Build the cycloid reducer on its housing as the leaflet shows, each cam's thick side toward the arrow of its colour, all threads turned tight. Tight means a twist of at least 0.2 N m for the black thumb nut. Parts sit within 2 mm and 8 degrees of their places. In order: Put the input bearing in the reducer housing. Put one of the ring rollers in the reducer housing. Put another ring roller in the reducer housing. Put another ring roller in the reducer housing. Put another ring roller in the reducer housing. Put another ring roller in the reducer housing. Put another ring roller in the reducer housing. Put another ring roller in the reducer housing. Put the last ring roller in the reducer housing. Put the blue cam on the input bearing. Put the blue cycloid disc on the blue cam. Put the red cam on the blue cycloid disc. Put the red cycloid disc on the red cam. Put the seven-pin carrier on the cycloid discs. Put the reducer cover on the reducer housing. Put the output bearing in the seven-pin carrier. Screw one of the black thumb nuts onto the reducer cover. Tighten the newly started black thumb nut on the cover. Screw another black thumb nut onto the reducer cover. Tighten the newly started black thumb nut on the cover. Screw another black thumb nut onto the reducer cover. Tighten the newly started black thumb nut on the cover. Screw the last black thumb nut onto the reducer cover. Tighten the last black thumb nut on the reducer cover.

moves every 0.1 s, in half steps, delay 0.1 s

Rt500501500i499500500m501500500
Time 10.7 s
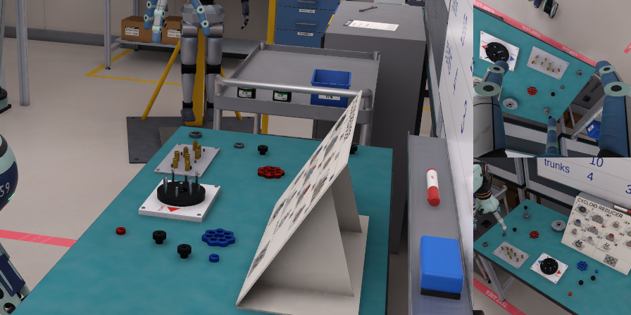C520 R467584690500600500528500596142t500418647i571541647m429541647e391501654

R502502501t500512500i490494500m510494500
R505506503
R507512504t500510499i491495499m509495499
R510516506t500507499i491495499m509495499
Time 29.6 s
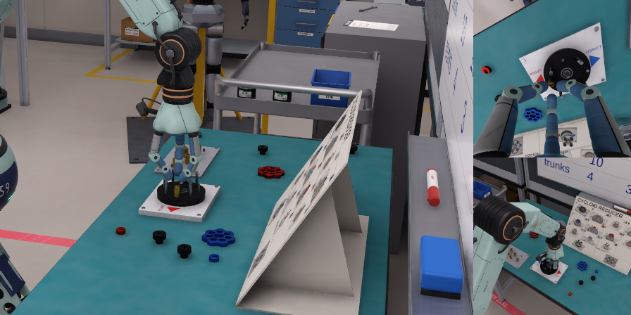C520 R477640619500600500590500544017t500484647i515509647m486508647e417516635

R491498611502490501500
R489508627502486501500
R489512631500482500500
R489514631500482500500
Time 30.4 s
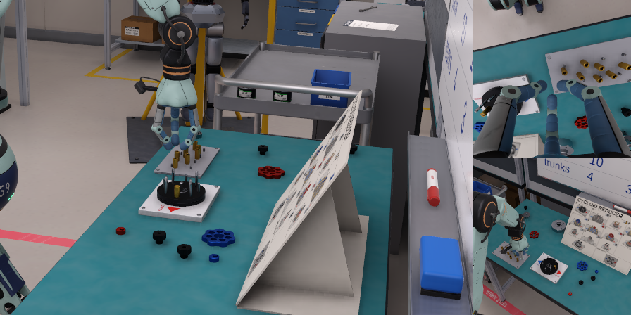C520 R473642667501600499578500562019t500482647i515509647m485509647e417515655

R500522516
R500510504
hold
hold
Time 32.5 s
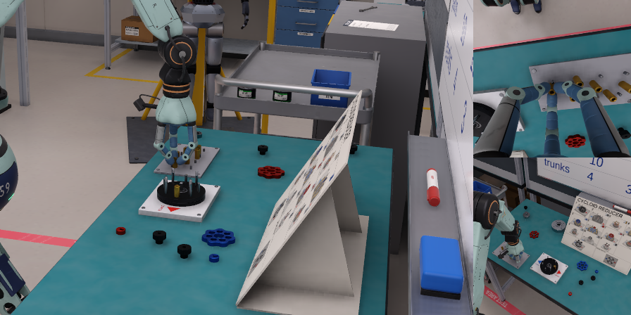C520 R472653672500600500576500565007t500488646i510506646m490506647e423520658

R506458471500492500500
R512458444500486500500
R518462415500480500500
R524466393500476500500
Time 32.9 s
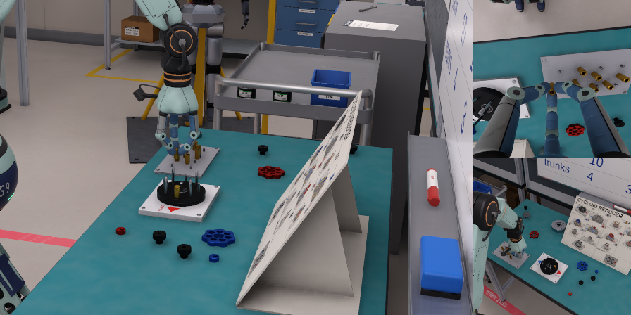C520 R474645666500600500572499570007t500488646i510506646m490506647e419516654

R526470383500474500500
R526472383499474502500t500509496i489494493m512492493
R523476383497472501500t500510495i488493492m514492492
R522480394498474499500i487493492
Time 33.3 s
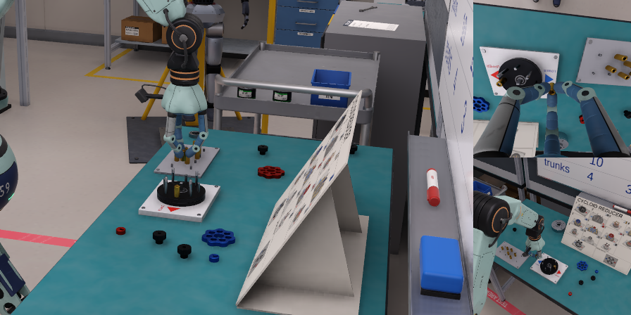C520 R479638642500600501557499582007t500488646i510506646m490506647e417515644

R519488411498474499500
R516498430497474501500
R510510457497480501500
R505518480498488499500t500509496i490494494m512493493
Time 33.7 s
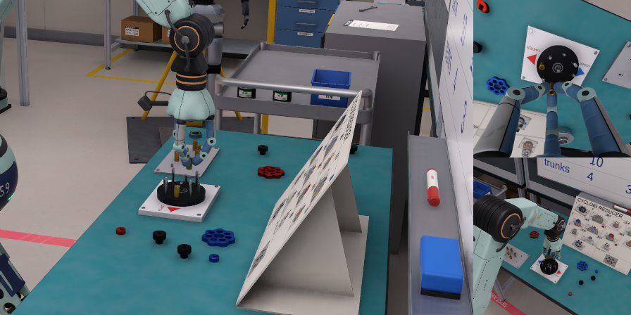C520 R483635622500600501540499592006t500488646i510506646m490505647e418517636

R501514494t500507497i491495495m511493494
Rm510494495
Ri491496495
Rm510494494
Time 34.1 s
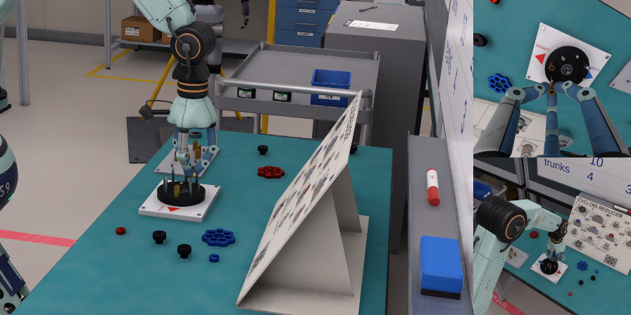C520 R484638619500600500535500594007t500488646i510505646m490505647e420519635

hold
hold
hold
R502502501
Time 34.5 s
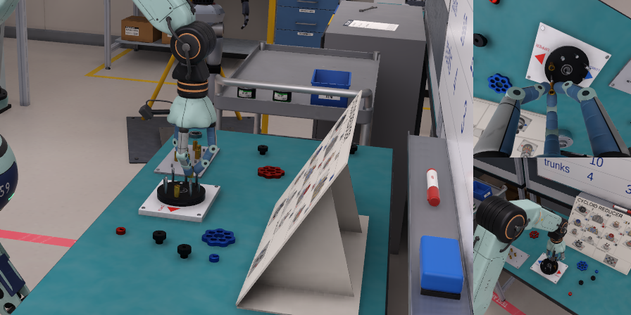C520 R484638619500600500535500594007t500488646i510506646m490505647e420519635

hold
R503504499
R503506499
R500508500
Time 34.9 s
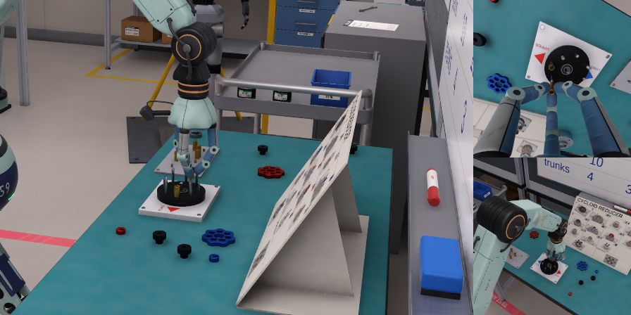C520 R484639619500600500535500594007t500488646i510506646m490505647e420519635

R500510500
R500510500
R500510500
R500510500
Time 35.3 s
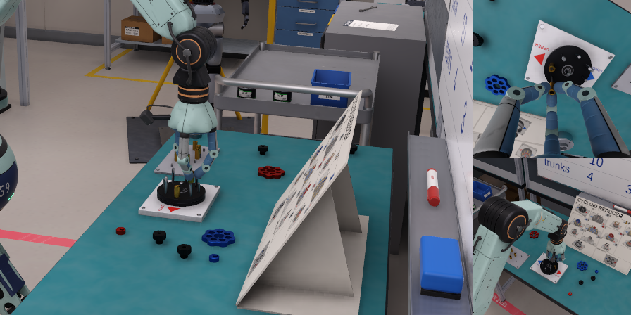C520 R484641619500600500535500594007t500488646i510506646m490505647e421520635

R500512500
R500512500
R500512500
R500510500i492495495
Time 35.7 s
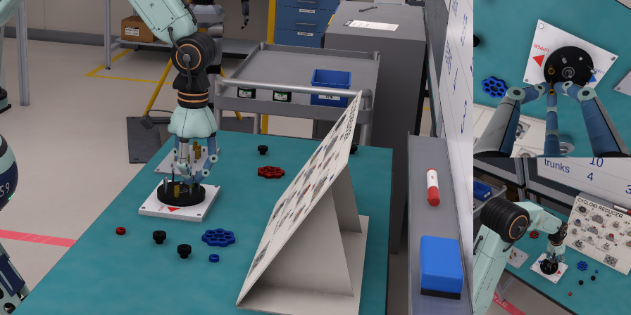C520 R484643619500600500535500594007t500488646i510506646m490505647e423521635

R500510500
R500510500
R500512500
R500512500
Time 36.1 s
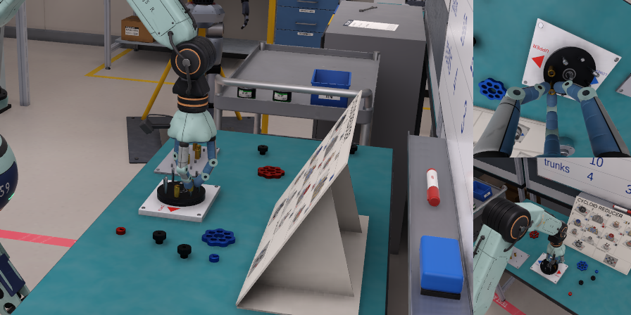C520 R484645619500600500535500594007t500488646i510505646m490505647e424522634

R500512500t500504498i495498498m505497498
R500510500t500501500i500500501m501500500
R502508501t500498500i502501500m498501500
Rt500496500i503501499m497501499
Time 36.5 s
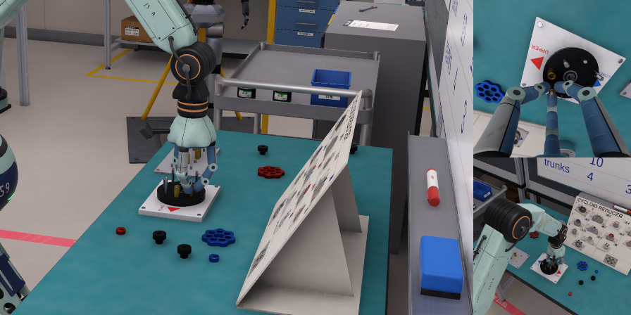C520 R484648619500600500535500594009t500487647i512506647m490506647e425523634

Ri502501499
Rm498501500
Rm498502500
R498490499i500501500
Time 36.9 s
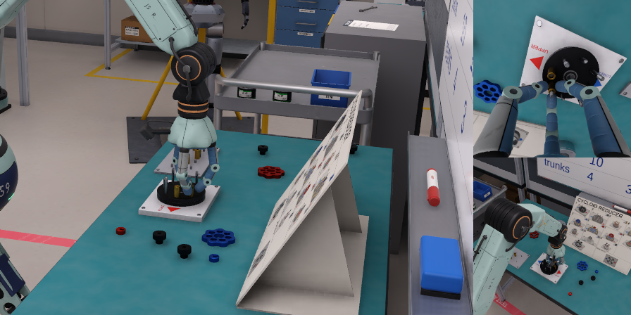C520 R484648619500600500535500594015t500484647i514507646m487507646e425524634

R498470499
R500458504
R500456512
R498466534502506501500t500498500i502501500m499501500
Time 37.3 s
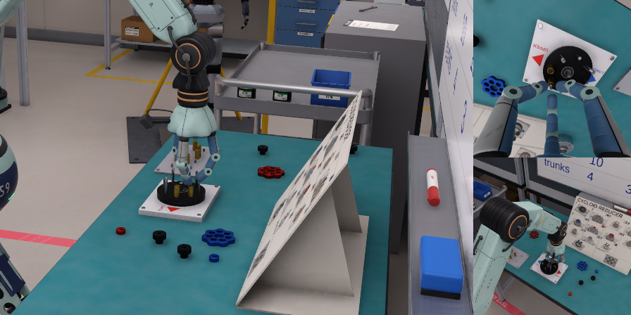C520 R484641620500600500535500594016t500484647i514508646m486508646e422521635

R495480567502516501500
R492494595500526500500t500499500
R490504613500534500500
R488508621502540501500
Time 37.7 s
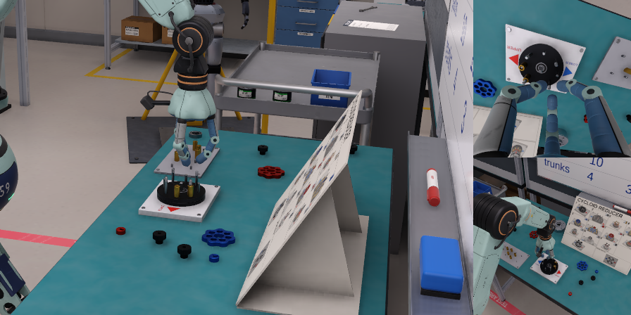C520 R483638636501600500548500588019t500482647i515509646m485509646e419517641

R489510624502542501500
R491512620502542501500
R489514619502542501500
R490516606502542501500
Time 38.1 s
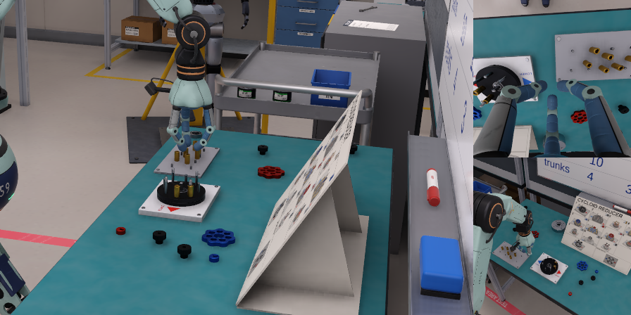C520 R480640662500600500573500569019t500482647i515509646m485509646e419516651

R491520588503542499500
R494524560501534498500
R498526531500524500500
R500520512502514501500
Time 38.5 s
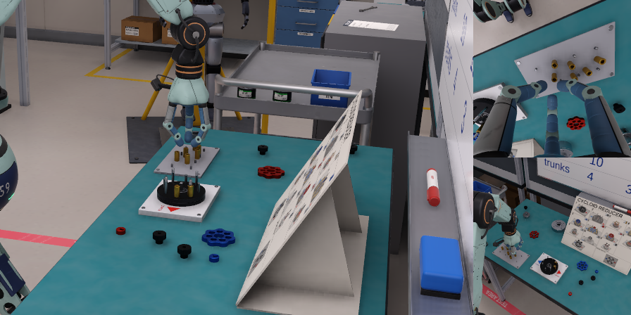C520 R479645679501600499589500546019t500482647i515509646m485509646e422519660

hold
R500500500
hold
hold
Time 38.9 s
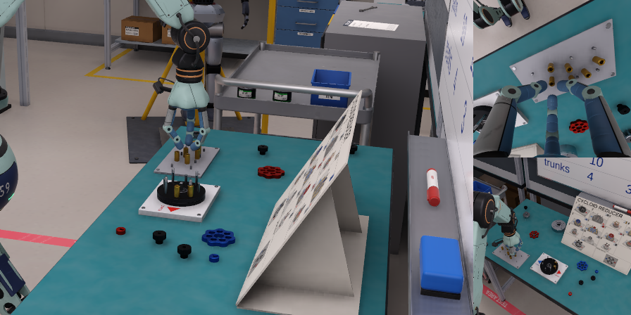C520 R479647680500600500591500542019t500482647i515509646m485509646e423520661

hold
R500508500
R500518500
R500524500
R500524500t500505500i497498500m504498500
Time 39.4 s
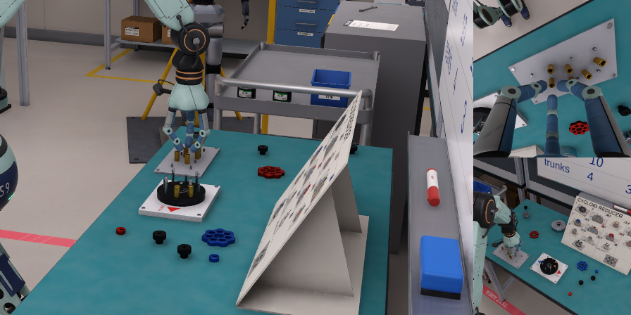C520 R479648680500600500591500542019t500482647i515509646m485509646e424521661

R500522500
R500516500t500505500i497498500m504497500
R500508500t500505500i496498500m504497500
Rt500505500m504497500
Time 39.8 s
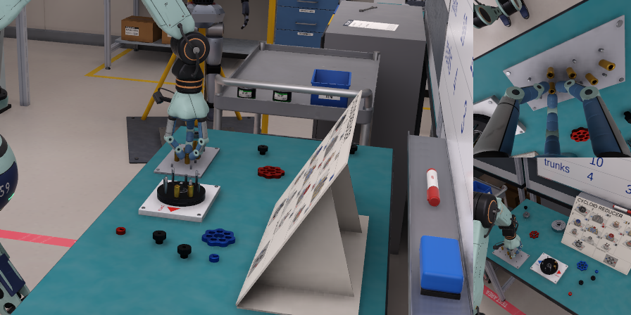C520 R479653680500600500591500542011t500487647i513507646m488507646e427524662

Rt500501500i500501500m501499500
Rt500504497i495497497m506496496
Rt500508495i490494494m511493493
Rt500511494i486492492m514492491
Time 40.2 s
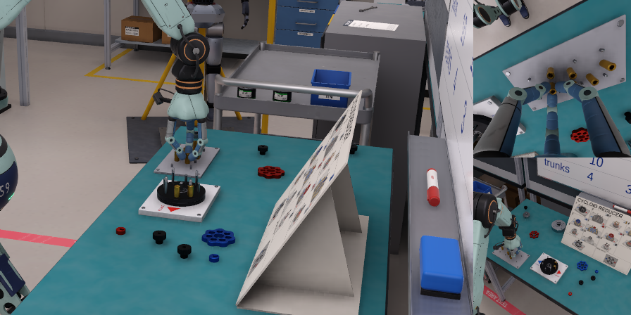C520 R479653680500600500591500542009t500489647i512507646m489506647e427524662

R500498500
R500478500
R501458498500502500500
R502452480500508500500
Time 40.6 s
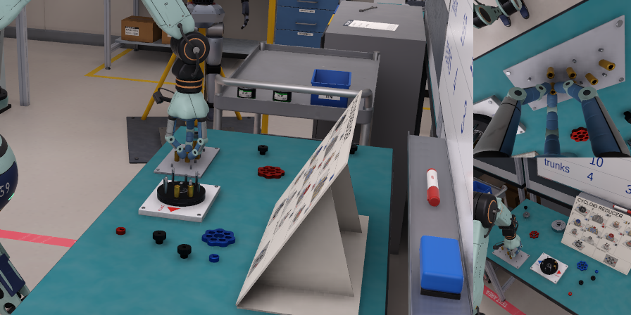C520 R479651680500600500591500543006t500490646i511506646m490506646e426523662

R508454456500514500500
R513460419500520500500
R518468389500524500500
R520474374500526500500
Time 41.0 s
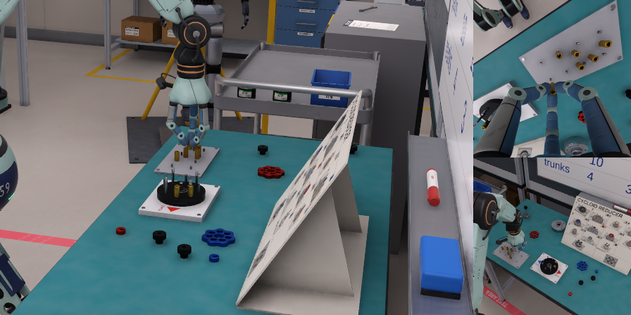C520 R481641670501600500594499533006t500490646i511506646m490506646e420518656

R522478371500526500500
R520482374499528502500
R519490379497528501500
R518504401497526501500
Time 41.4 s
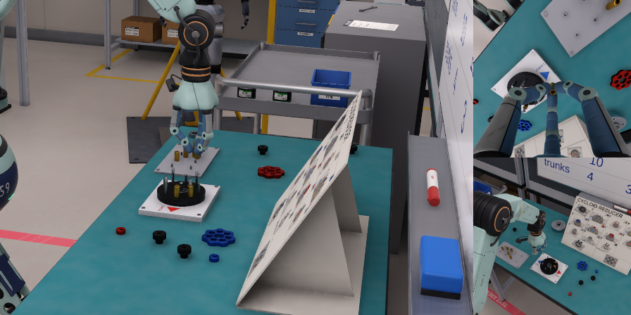C520 R485636642500600501599500513006t500490646i511506646m490506646e419517644

R513516424498526499500
R508526456498520499500
R502528480498512499500t500506497i491495495m509496495
R500518496
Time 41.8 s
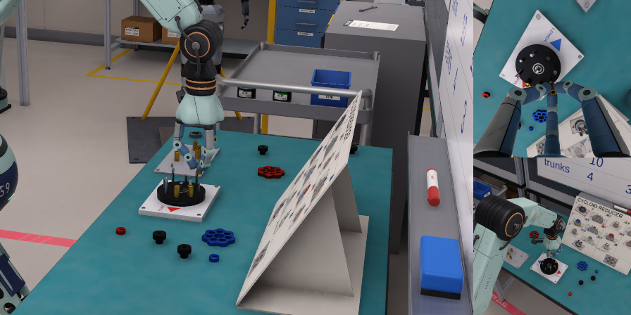C520 R487639625501600501600500495006t500490646i511506646m490506646e422520637

hold
R500500500m509495495
hold
hold
R500502500
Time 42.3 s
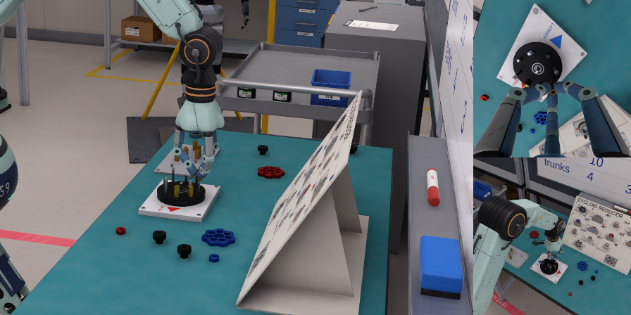C520 R488641625501600500600499493007t500490646i511506646m490506646e424521637

R498504499
R498506499
R498508499
R500510500
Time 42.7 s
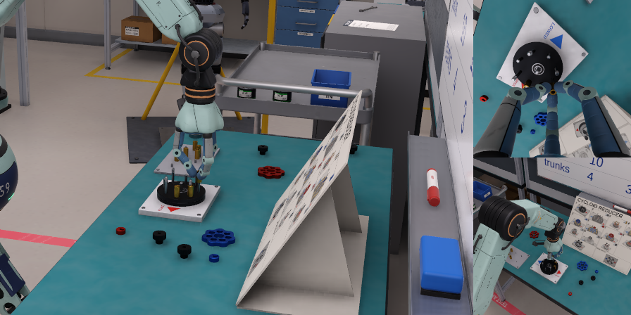C520 R487642625501600500600499493007t500490646i511506646m490506646e424522637

R500512500
R500512500
R500510500
R500510500
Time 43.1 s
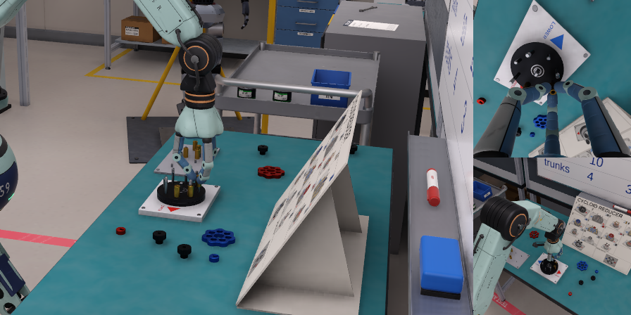C520 R487645625501600500600499493007t500490646i511506646m490506646e425523637

R500510500
R500510500t500503499i495498498m505497498
R500510500t500501500i499500500m501500500
R500508500t500498500i502501500m498501500
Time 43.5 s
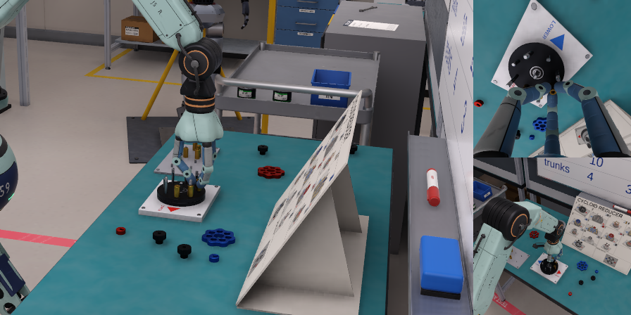C520 R487647625501600500600499493008t500489647i512506646m490506647e426524636

R500504500t500497499i503502499m497502499
hold
Rt500498500i501501500
Rt500498501i500500501
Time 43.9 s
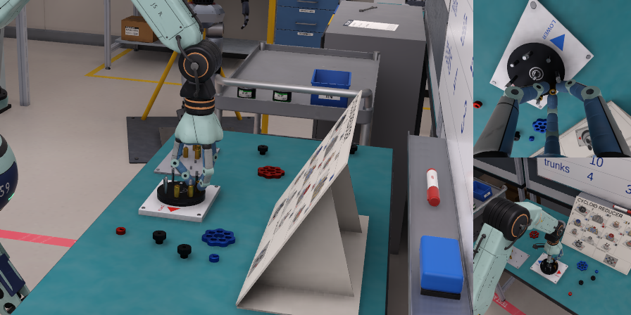C520 R487648625501600500600499493014t500486646i514508645m487508646e426524636

R500490500499500502500m499500501
R500470500
R500458504t500499500
R496456514
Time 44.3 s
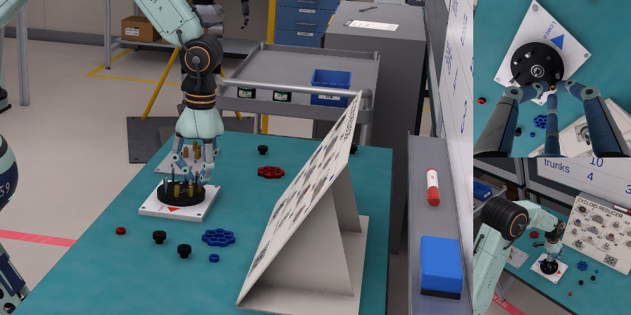C520 R487644625500600500600500493016t500485647i514508646m486508647e425523637

R490466536501496503500t500498500i501501500m499501500
R484480565501486503500t500498500
R478494592500474500500
R472504609500464500500m499500500
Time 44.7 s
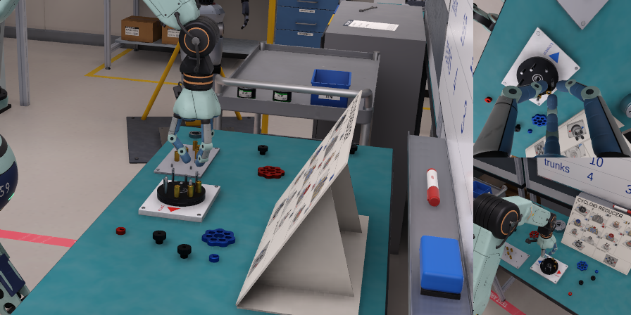C520 R484638638500600500600500504018t500482647i515508646m485509647e420517643

R470508620500458500500
R469512621502458501500
R469512617502460501500
R471512614502460501500
